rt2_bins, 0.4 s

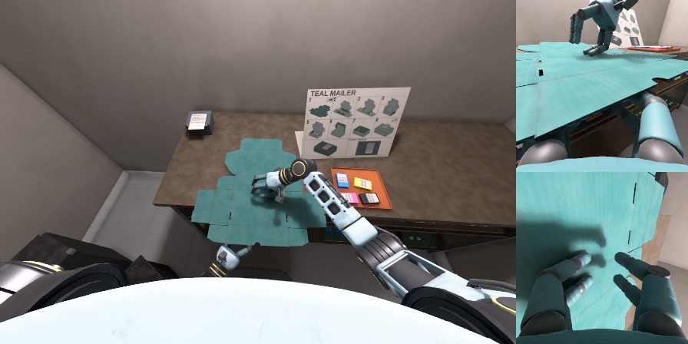R 449 23 830, 0 67 -74, -1 74 67, 31, tips 18 -22 130, 19 25 131, -19 25 131, -19 -21 130. L 288 63 769, 85 -53 -3, -53 -85 0, 32, tips 19 24 131, 19 -24 131, -19 -24 131, -19 24 131. Base. Head 4 56. Camera 121 4 1454, 55 3 -83, 6 -100 0

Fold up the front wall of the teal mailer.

0 127 128 127 128 128 128 172 128 126 128 128 128 128 128 128 128 128 125 129 128 128 128 128 128 128 181 128 128 128 128 128 128 128 128 128 128 128 128 128 128 128 128 128
